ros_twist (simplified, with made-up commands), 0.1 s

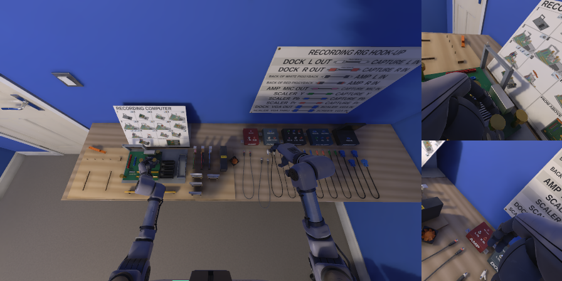R 432 -330 246, 0 0 -100, 96 26 0, 62, tips 15 8 124, 24 85 125, 5 85 125, -11 40 66, -27 38 59. L 460 350 86, 65 -32 -68, -27 -94 19, 9, tips 15 -29 124, 22 -62 125, 5 -45 63, -12 -43 56, -28 -40 51. Base. Head 0 66. Camera 220 0 926, 41 0 -91, 0 -100 0

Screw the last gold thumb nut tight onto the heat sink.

right_twist: {linear: {x: 0.000, y: 0.000, z: 0.000}, angular: {x: 0.00, y: 0.00, z: 0.00}}
right_gripper: {position: 0.062}
right_thumb: {thumb_x: 0.000, thumb_y: 0.000, thumb_z: 0.000}
right_index: {index_x: 0.000, index_y: 0.000, index_z: 0.000}
right_middle: {middle_x: 0.000, middle_y: 0.000, middle_z: 0.000}
right_ring: {ring_x: 0.000, ring_y: 0.000, ring_z: 0.000}
right_little: {little_x: 0.000, little_y: 0.000, little_z: 0.000}
left_twist: {linear: {x: 0.000, y: 0.000, z: 0.000}, angular: {x: 0.00, y: 0.00, z: 0.00}}
left_gripper: {position: 0.000}
left_thumb: {thumb_x: 0.000, thumb_y: 0.000, thumb_z: 0.000}
left_index: {index_x: 0.000, index_y: 0.000, index_z: 0.000}
left_middle: {middle_x: 0.000, middle_y: 0.000, middle_z: 0.000}
left_ring: {ring_x: 0.000, ring_y: 0.000, ring_z: 0.000}
left_little: {little_x: 0.000, little_y: 0.000, little_z: 0.000}
cmd_vel: {linear: {x: 0.000, y: 0.000}, angular: {z: 0.00}}
head: {pan: 0.00, tilt: 0.00}
